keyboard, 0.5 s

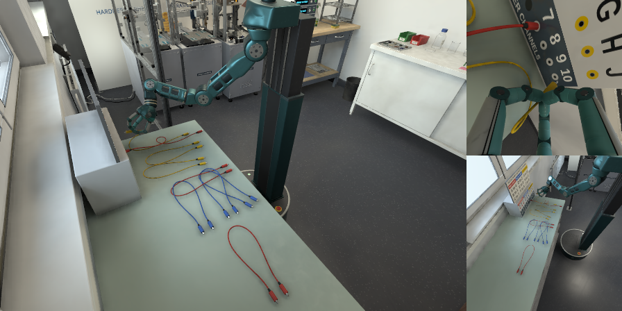R -489 721 1030, -63 59 -50, -78 -45 44, 0, tips 0 -10 137, 5 3 134, -9 5 137. Base. Camera 792, 1 64 76, 100 -2 0

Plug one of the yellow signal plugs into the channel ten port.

> a16 f18 s13 i3 e9 l9 x1 thumb 0 -1 2 index 2 1 3 middle -3 1 3
